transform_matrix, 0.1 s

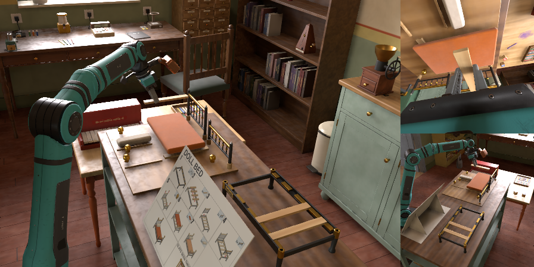R 700 489 199, 35 -9 -93, 15 99 -3, 25. Base. Camera 13 -867 889, 49 72 -49, 83 -55 3
matrix: -0.923 0.155 0.353 0.700 0.133 0.987 -0.085 0.489 -0.362 -0.031 -0.932 0.199; gripper: 0.025
base: 0.000 0.000 0.000

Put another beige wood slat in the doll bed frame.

matrix: -0.926 0.155 0.346 0.701 0.126 0.986 -0.105 0.424 -0.357 -0.054 -0.933 0.194; gripper: 0.000
